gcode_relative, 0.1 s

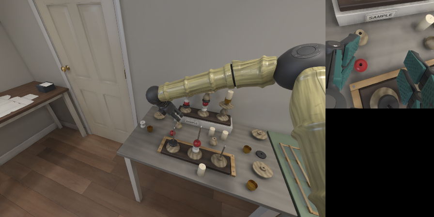R 762 92 210, 49 -37 -79, -60 -80 1, 65. Base. Camera 136 20 695, 79 19 -58, 23 -97 0

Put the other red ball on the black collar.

G91 G1 X10.3 Y1.0 Z-24.9 A0.6 B0.3 C-1.4 S65.0
